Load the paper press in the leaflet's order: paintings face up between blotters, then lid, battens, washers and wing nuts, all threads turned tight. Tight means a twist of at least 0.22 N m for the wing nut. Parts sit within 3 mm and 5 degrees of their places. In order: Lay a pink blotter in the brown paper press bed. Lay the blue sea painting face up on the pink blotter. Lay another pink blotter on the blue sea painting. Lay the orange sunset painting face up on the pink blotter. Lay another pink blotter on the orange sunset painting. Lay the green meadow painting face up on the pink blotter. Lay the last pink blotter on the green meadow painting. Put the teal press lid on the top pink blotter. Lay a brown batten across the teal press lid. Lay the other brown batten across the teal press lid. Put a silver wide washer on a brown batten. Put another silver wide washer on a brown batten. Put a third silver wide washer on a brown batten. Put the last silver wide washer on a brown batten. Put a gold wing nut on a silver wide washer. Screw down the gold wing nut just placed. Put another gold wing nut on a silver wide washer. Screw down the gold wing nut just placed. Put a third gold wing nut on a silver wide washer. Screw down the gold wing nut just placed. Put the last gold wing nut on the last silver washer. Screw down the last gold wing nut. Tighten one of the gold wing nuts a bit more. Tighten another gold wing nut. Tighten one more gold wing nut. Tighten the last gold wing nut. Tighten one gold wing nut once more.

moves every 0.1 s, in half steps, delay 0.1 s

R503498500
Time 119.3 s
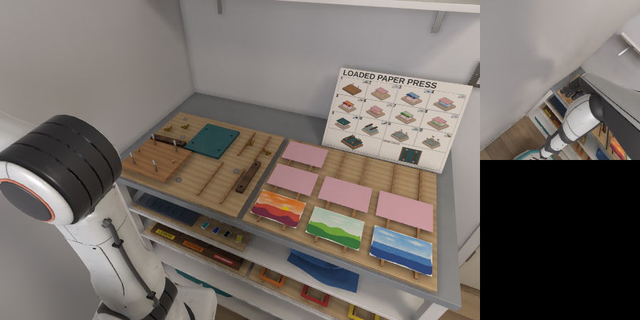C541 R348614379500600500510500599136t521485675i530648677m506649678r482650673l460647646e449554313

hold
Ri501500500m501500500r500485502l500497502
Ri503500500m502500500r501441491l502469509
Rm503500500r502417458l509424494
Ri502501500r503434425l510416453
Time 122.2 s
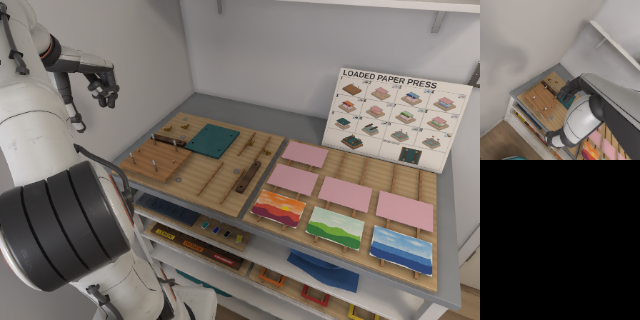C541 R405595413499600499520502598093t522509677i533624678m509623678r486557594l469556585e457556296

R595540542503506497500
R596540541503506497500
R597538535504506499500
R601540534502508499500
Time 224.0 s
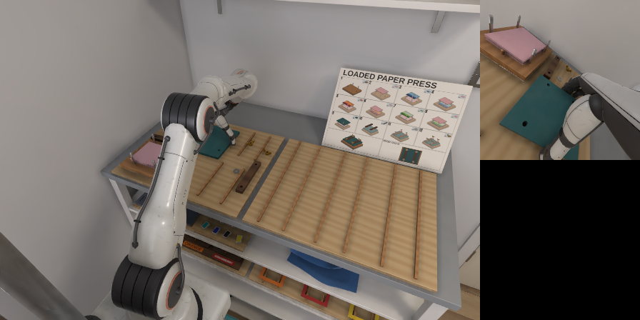C541 R464679495499600501410499544136t521479671i530656672m506659672r483659668l460656640e468586389

Rt500510503i499492503
Rt500517504i499489503m500495501r500497501
Rt500518504i499487504m500494502r500495501
Rt500519504i500486504m500493502l500498501
Rt500519504r500496501
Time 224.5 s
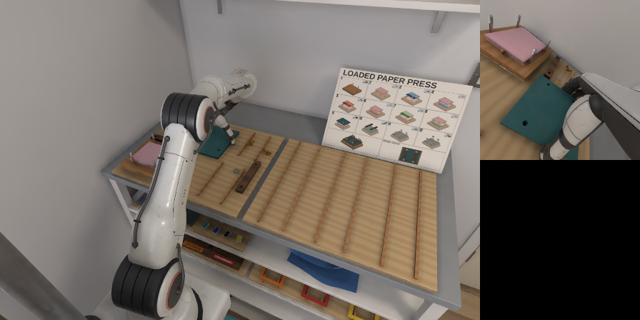C541 R463679495500600501410500544136t522481672i530657672m506658672r482657669l460652643e468586389

Ri500486505m500493502
hold
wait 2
R500484497
R499462496500502500500
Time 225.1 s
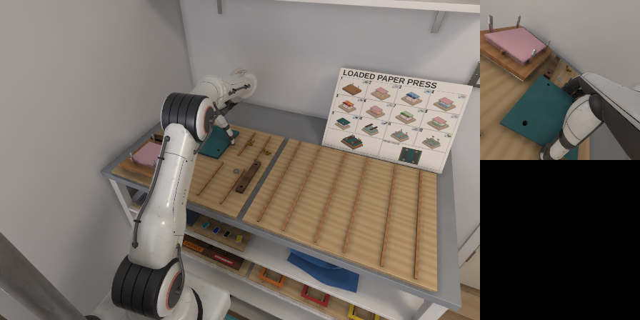C541 R463679495500600500410499544136t522481672i530657672m506657672r482657669l460650644e468586389

R495432494500506500500
R487414488500512500500
R472410477500526500500
R457418466500538500500
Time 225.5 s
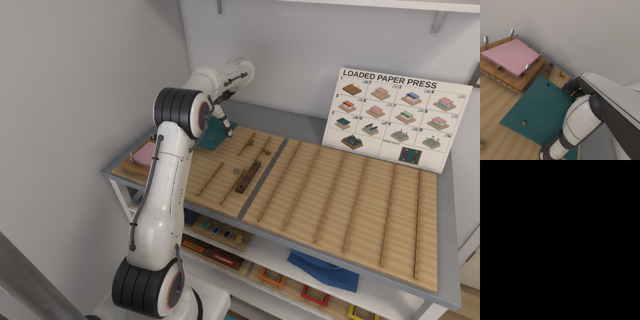C541 R461664494500600501414500550136t522481672i530657672m506657673r482656669l460650644e466581385

R446440459500548500500t498518503
R443466456500552500500
R441484453500554500500
R439490455502552499500
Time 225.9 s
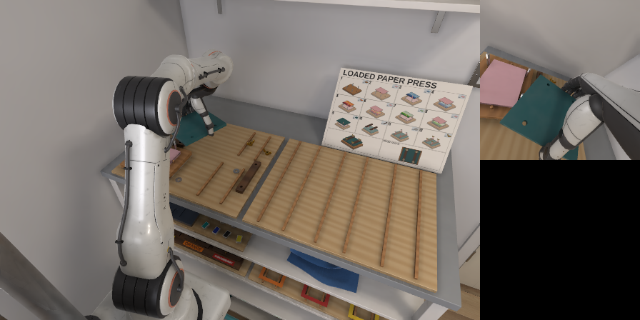C541 R449654485500600500439500579136t522481672i530657672m506657673r482657669l460650644e457565366

R446494459502546499500
R452494463500542500500
R454494466500540500500
R458494470500536500500
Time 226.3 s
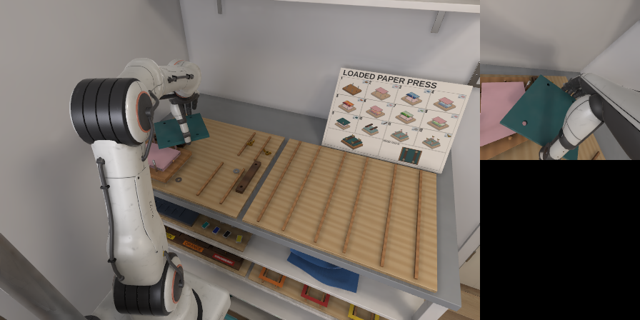C541 R438653477500600500470500596136t522481672i530657672m506657673r482657669l460650644e450558349

R462494472500532500500
R465494472500530500500t497517503i499485504r501496501
R464494473500532500500
R462496472500532500500
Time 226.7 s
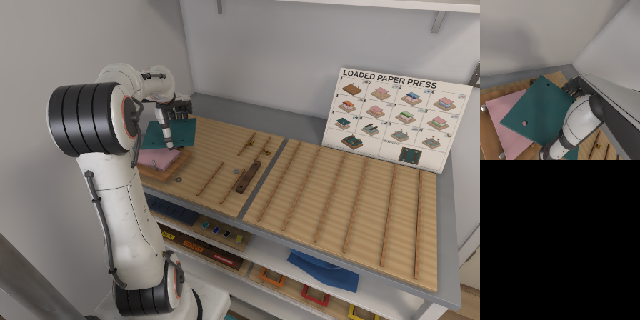C541 R430653471501600501496499600136t522481672i530656672m506657673r483657669l460650644e447555341

R460498469500534500500
R460498469500538500500
R457502469497538500500
R455508467497540500500
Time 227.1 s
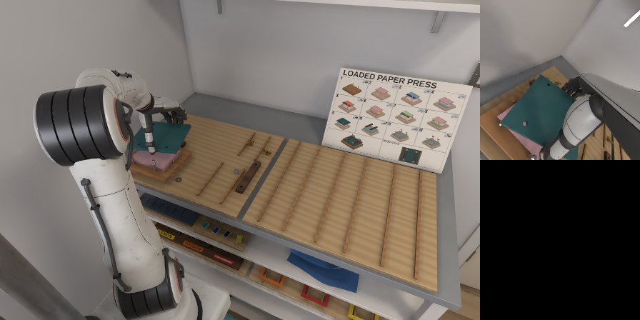C541 R421653465501600501524499597136t521481672i530656672m506657673r483657669l460650644e445555337

R466514474500532500500
R480520483500520500500
R492516491
R497504497497502500500
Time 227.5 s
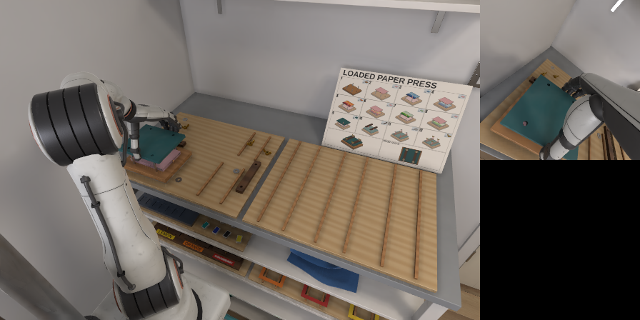C541 R414656460502600501543498590136t521481672i530656672m506657673r483657669l460650644e442555338

hold
Ri500484505
hold
R502498499
hold
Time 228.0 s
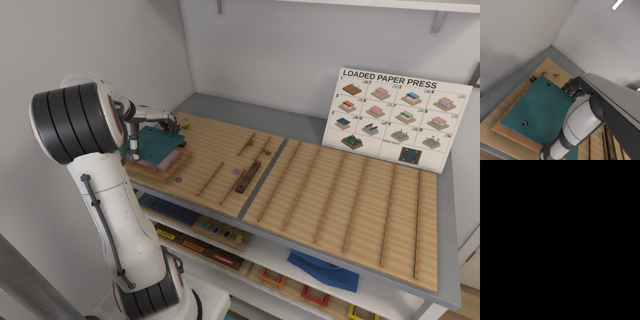C541 R414657460502600500543499590136t521481672i530656672m506657673r483657669l460650644e441555339

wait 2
R502500499
R502506499498500501500
R502508499
R502508499
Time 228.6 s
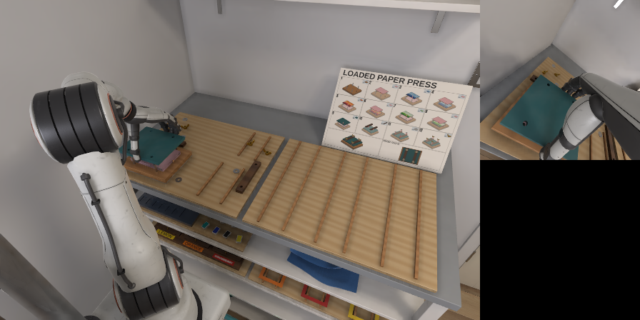C541 R414658460501600499543500590136t521481672i530656672m506657673r483657669l460650644e441555340

R502506499
R502508499
R500508497
R500508497
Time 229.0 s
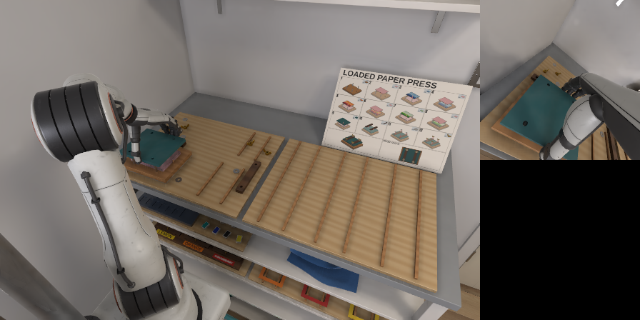C541 R414661460501600499543500590136t521481672i530656672m506657673r483657669l460650644e441556341

R502506499t499516503i499483505r500496501
R502506499
R503508497
R500508497
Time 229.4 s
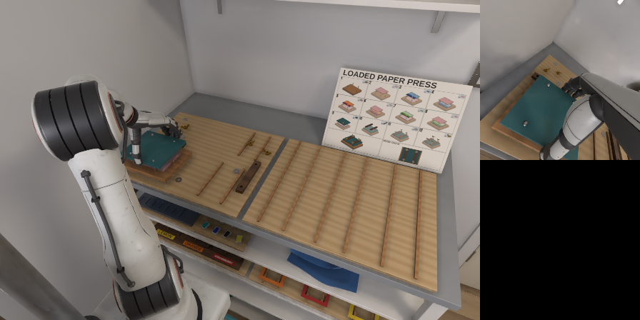C541 R414663461501600499543500590136t521481672i530656672m506657673r483656669l460650644e440556341

R500508497
R502508499
R502508499
R502506499
